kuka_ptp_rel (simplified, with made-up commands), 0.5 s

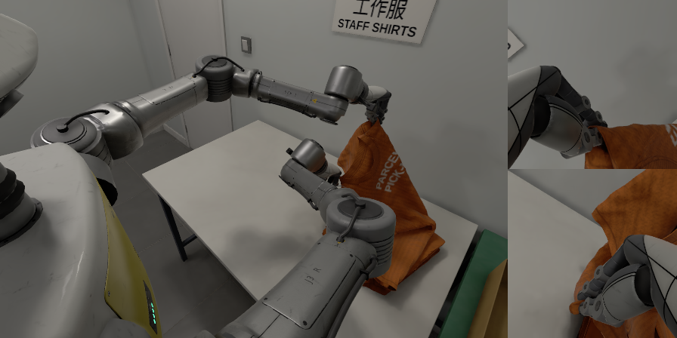R joints 83 4 -92 63 48 -65 91, 728 179 171, 0 0 -100, 100 1 0, 0, tips 17 41 135, 26 53 135, 9 55 136, -11 52 132. L joints 87 46 -84 81 39 -52 78, 888 155 411, 37 0 -93, -93 -1 -37, 0, tips 17 -43 134, 26 -55 136, 7 -53 136, -11 -51 131. Torso joints 828. Base. Camera 193 -257 792, 39 67 -63, 86 -51 -2

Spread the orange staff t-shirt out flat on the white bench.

R: PTP_REL {A1 0.45, A2 0.28, A3 0.05, A4 0.41, A5 0.41, A6 -0.18, A7 -0.02}
L: PTP_REL {A1 0.47, A2 0.12, A3 -0.22, A4 0.02, A5 0.49, A6 0.00, A7 -0.12}
L: GRIP(0.1)
SET_torso({t1 36.1})
